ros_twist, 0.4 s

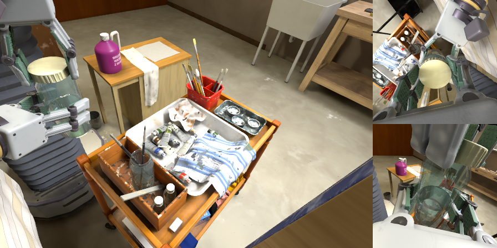R 609 97 1030, -46 84 -28, 88 48 0, 70. L 611 95 1122, 0 1 -100, -31 -95 -1, 63. Camera 1013 43 1338, -48 52 -71, 67 74 9

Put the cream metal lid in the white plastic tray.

right_twist: {linear: {x: -0.002, y: 0.000, z: 0.000}, angular: {x: 0.00, y: 0.00, z: 0.00}}
right_gripper: {position: 0.061}
left_twist: {linear: {x: 0.003, y: 0.002, z: 0.000}, angular: {x: 0.01, y: -0.02, z: 0.39}}
left_gripper: {position: 0.053}
